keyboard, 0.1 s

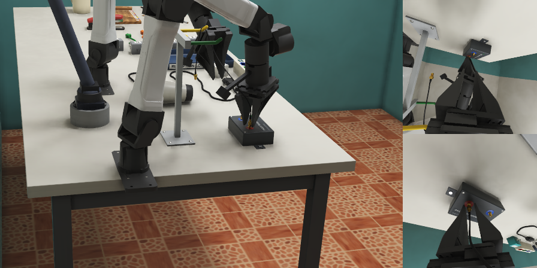R 142 580 1528, 10 98 16, -85 0 53, 20. L 63 513 1682, 37 59 -72, 89 1 46, 23. Camera 634, 2 38 93, 100 -4 0

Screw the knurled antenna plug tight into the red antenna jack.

R> d1 r1 q12
